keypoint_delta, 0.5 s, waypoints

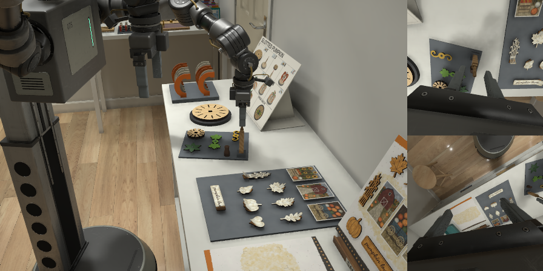R -128 341 878, 0 100 0, 14 0 99, 110. L 118 632 1258, 0 100 0, -11 0 -99, 44. Base. Camera 783, -1 48 88, 100 2 0

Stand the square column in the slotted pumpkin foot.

R500500500 L500559500500500500500500500 B500500500
